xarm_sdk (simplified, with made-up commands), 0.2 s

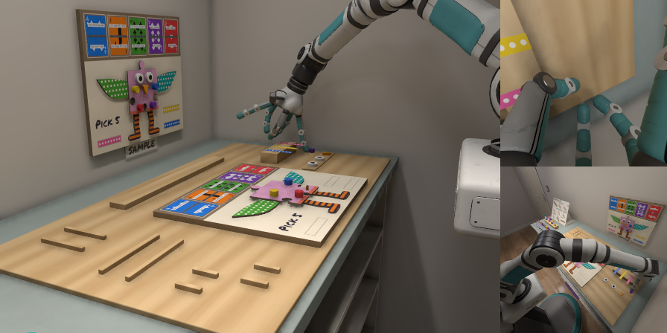R 693 -417 61, 46 6 -88, 37 -92 13, 26, tips 0 -21 147, 112 -37 129, 12 17 147, -12 17 147, -111 -37 130. Base. Camera 174 867 336, 40 -88 -27, -91 -42 0
arm.set_servo_cartesian([693.2, -417.1, 61.5, 171.5, -26.7, 25.8])
arm.set_gripper_position(141)
arm.move_thumb(0.0, -21.1, 146.9)
arm.move_index(112.4, -36.7, 129.2)
arm.move_middle(12.2, 17.1, 146.9)
arm.move_ring(-12.4, 17.2, 147.0)
arm.move_little(-111.5, -37.2, 130.1)
base.move(0.0, 0.0, 0.0)

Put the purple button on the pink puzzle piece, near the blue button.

arm.set_servo_cartesian([688.3, -417.3, 68.2, 171.6, -26.7, 25.8])
arm.set_gripper_position(142)
arm.move_thumb(0.0, -21.5, 146.8)
arm.move_index(112.6, -36.9, 129.0)
arm.move_middle(12.2, 17.2, 147.0)
arm.move_ring(-12.6, 17.5, 147.1)
arm.move_little(-115.5, -38.4, 125.5)
base.move(0.0, -0.1, 0.0)
